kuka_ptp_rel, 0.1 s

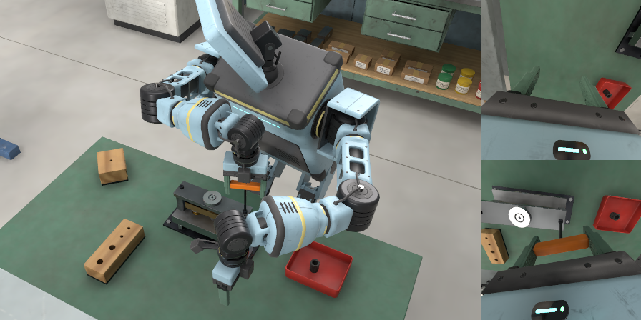R joints 133 -7 -81 85 105 -98 -114, 385 122 234, 0 -1 -100, -48 88 0, 83. L joints 126 34 -89 71 -85 98 -44, 615 256 184, 0 0 -100, -99 -17 0, 78. Torso joints 392. Base. Camera 1128 655 1212, -58 -43 -69, -60 80 0

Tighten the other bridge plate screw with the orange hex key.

R: PTP_REL {A1 0.72, A2 0.25, A3 -0.93, A4 -0.01, A5 1.03, A6 1.00, A7 11.22}
R: GRIP(73.4)
L: PTP_REL {A1 -0.08, A2 -0.05, A3 -0.03, A4 -0.10, A5 -0.02, A6 -0.05, A7 -0.05}
